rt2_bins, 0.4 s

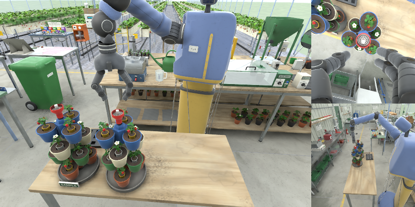R 855 -270 559, 0 0 -100, -52 86 0, 59, tips 0 -42 176, 15 40 178, -15 40 178. Base. Camera 1351 80 895, -79 -28 -54, -33 94 1

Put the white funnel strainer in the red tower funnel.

0 149 142 181 128 128 128 155 128 128 128 128 128 128 128 128 128 128 128 128
